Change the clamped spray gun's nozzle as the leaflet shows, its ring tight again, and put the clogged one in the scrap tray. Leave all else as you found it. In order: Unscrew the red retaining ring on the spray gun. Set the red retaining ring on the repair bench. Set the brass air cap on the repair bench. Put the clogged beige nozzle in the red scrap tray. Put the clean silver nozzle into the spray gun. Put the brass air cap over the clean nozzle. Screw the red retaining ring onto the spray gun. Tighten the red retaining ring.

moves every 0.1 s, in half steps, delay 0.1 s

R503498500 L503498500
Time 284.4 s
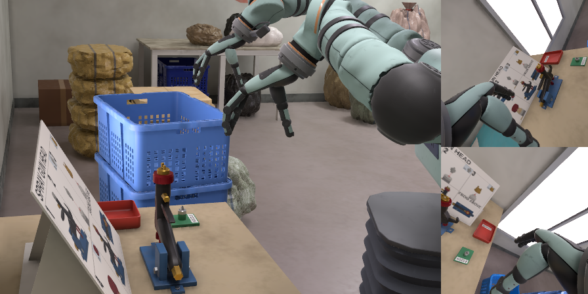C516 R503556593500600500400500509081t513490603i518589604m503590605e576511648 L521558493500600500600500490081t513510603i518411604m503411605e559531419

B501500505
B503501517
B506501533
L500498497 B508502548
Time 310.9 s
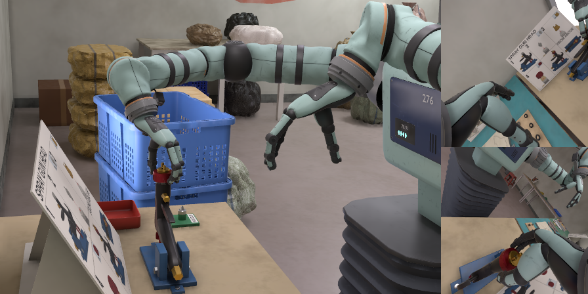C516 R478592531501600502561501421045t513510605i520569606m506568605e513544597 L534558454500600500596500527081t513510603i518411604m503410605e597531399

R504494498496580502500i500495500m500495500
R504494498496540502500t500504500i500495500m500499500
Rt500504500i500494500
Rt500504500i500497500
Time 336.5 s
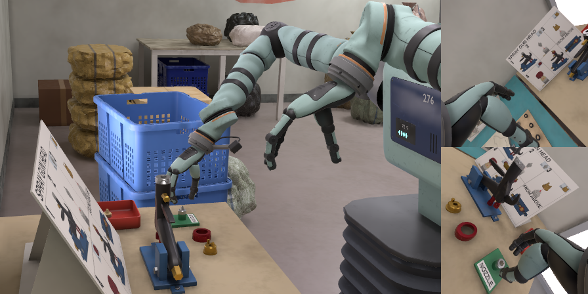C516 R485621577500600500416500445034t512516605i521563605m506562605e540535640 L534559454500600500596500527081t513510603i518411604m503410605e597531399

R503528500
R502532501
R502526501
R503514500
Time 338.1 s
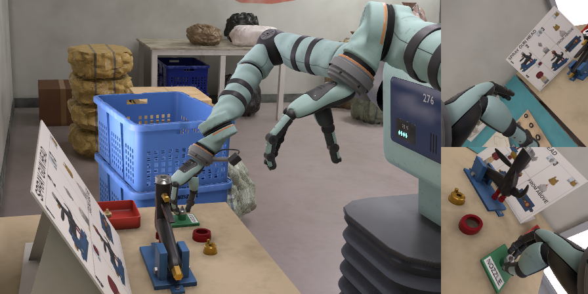C516 R485628577500600500416500445015t513526605i520554605m506553606e538540639 L534558454500600500596500527081t513510603i518411604m503410605e597531399

Ri500496500
Ri500496500
Rt500505499i500500499m500497499
Rt501509498i500499499m500496498
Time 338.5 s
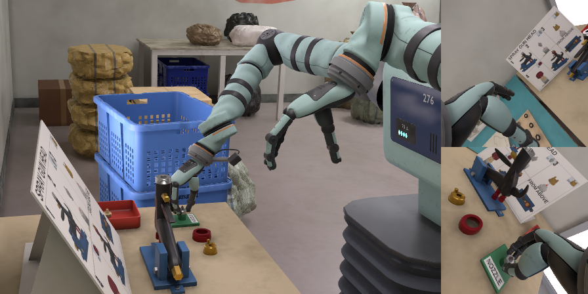C516 R485628577500600500416500445015t513525604i520551605m505553605e538540639 L534558454500600500596500527081t513510603i518411604m503410605e597531399

Rt501508498i500500499m500497499
Ri499498500m500497499
Rt501507498i499497499m500496499
Rt501508498i499495499m500495498
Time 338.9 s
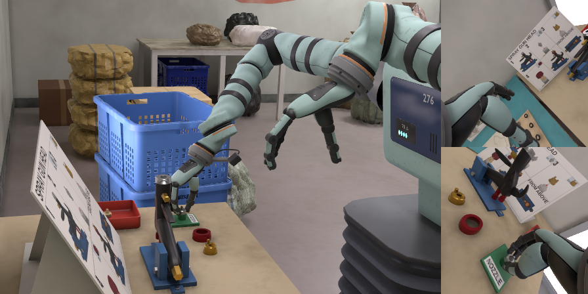C516 R485628577500600500416500445013t513527604i520553605m505553605e538540639 L534558454500600500596500527081t513510603i518411604m503410605e597531399

hold
hold
R501484498t500508498
R501468498
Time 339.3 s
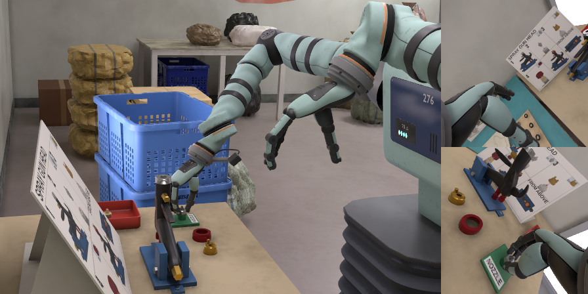C516 R485628577500600500416500445012t513527604i520552605m505552605e538540639 L534558454500600500596500527081t513510603i518411604m503410605e597531399

R502452501
R503436500
R503414497
R501400493
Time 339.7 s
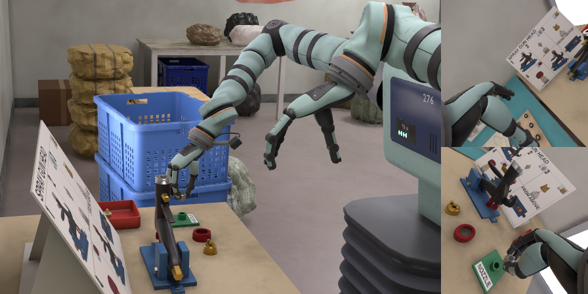C516 R485613577500600500416500445012t513527604i520552605m505552605e542532642 L534558454500600500596500527081t513510603i518411604m503410605e597531399

R500394484t501510497m500495498
R498394475t501512496i499495498m500494498e510462495
R496402456i499494498
R490416438t501513496
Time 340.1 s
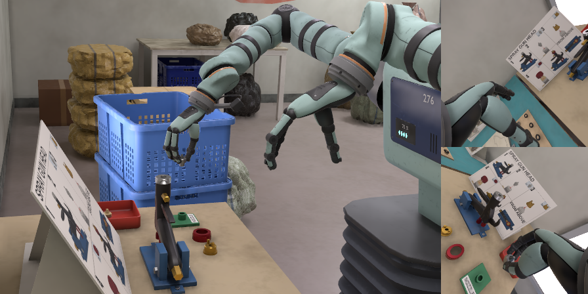C516 R485593573500600500416500445012t513528604i520552605m505552605e546525642 L534558454500600500596500527081t513510603i518411604m503410605e597531399

R487442420t501510497
R488466404t501508498i499496499m500495498
R487482396
R487494396t501509497
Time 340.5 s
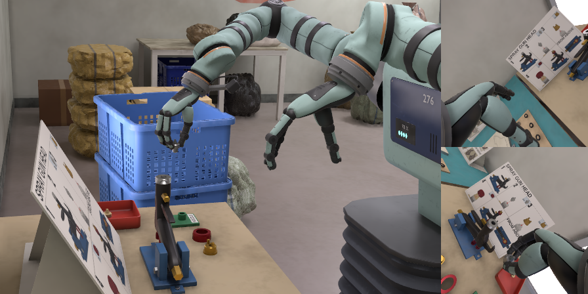C516 R482583554500600501416501445012t513527604i520552605m505552605e536522633 L534558454500600500596500527081t513510603i518411604m503410605e597531399

R488500402t501511497i499495499
R489506416t501512496i499494498m500494498
R493514441t501512496i499493498e466508444
R498520466e481508467
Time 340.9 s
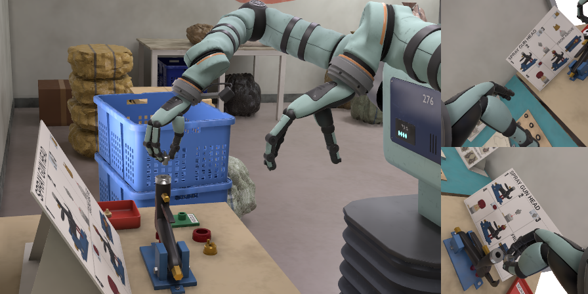C516 R479584534501600501416501445012t513528604i520552605m505552605e524522616 L534559454500600500596500527081t513510603i518411604m503410605e597531399

R501514487497502500500m500493497
Rt500510497i499495498m500494497
Rt500508498i499496499m500495498
hold
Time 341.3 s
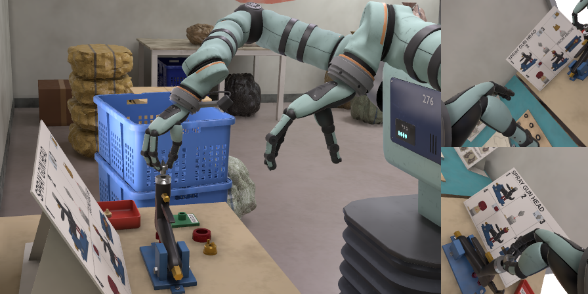C516 R478587531501600500416500446012t513527604i520552605m506552605e521523612 L534558454500600500596500527081t513510603i518411604m503410605e597531399

hold
hold
R502498501
R502498504
hold
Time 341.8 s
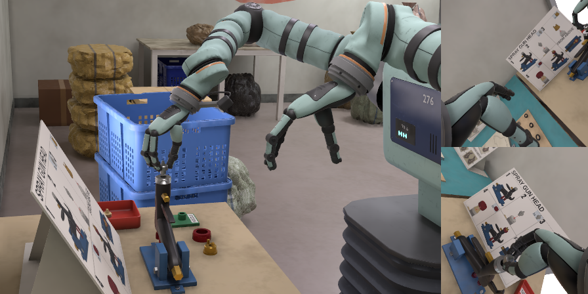C516 R478587531501600500416500446012t513527604i520552605m506552605e521524612 L534559454500600500596500527081t513510603i518411604m503410605e597531399

hold
hold
R503500500
R503502500
R502504501
